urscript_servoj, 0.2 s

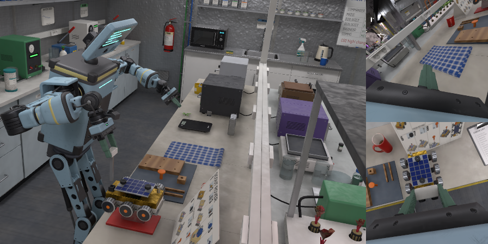R joints 107 97 -74 112 87 -87 16, 377 -551 311, 43 -8 -90, -5 -100 7, 51. L joints 105 96 -112 115 164 -18 49, 447 386 212, 73 -61 -31, -63 -43 -64, 0. Torso joints 500. Base. Camera 843 -1728 953, -16 92 -37, 98 20 9
servoj([1.8706, 1.7016, -1.2876, 1.9613, 1.5106, -1.5169, 0.2850]) # right
rq_move(137) # right
servoj([1.8378, 1.6827, -1.9616, 2.0130, 2.8612, -0.3228, 0.8550]) # left
rq_move(255) # left
set_torso([0.500])
set_base([0.000, 0.000, 0.0000])

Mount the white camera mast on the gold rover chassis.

servoj([1.8735, 1.7132, -1.3156, 1.9678, 1.5022, -1.4882, 0.2774]) # right
rq_move(162) # right
servoj([1.8381, 1.6816, -1.9642, 2.0118, 2.8637, -0.3225, 0.8522]) # left
